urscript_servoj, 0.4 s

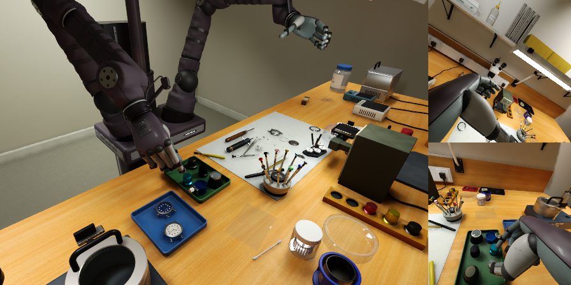R joints 29 -1 29 126 -50 14 72, 582 -251 53, 20 41 -89, 90 -44 0, 13, tips 15 21 140, 15 63 141, 6 35 80, -9 32 70, -23 32 63. L joints -6 -7 -13 92 42 41 10, 581 267 314, 37 -87 -34, -92 -39 -2, 114, tips 15 24 137, 21 -109 141, 4 -109 141, -13 -110 136, -28 -111 118. Torso joints 399. Camera 975 -542 418, -59 62 -52, 70 71 4
servoj([0.5004, -0.0136, 0.5027, 2.2012, -0.8655, 0.2360, 1.2551]) # right
rq_move(226) # right
set_thumb([0.015, 0.021, 0.140]) # right
set_index([0.015, 0.063, 0.141]) # right
set_middle([0.006, 0.035, 0.080]) # right
set_ring([-0.009, 0.032, 0.070]) # right
set_little([-0.023, 0.032, 0.063]) # right
servoj([-0.0971, -0.1284, -0.2241, 1.6017, 0.7256, 0.7117, 0.1666]) # left
rq_move(0) # left
set_thumb([0.015, 0.024, 0.137]) # left
set_index([0.021, -0.109, 0.141]) # left
set_middle([0.004, -0.109, 0.141]) # left
set_ring([-0.013, -0.110, 0.136]) # left
set_little([-0.028, -0.111, 0.118]) # left
set_torso([0.399])

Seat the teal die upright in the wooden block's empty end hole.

servoj([0.5280, 0.0242, 0.4877, 2.2448, -1.4491, 0.2513, 1.9078]) # right
set_thumb([0.015, 0.020, 0.140]) # right
set_index([0.015, 0.062, 0.141]) # right
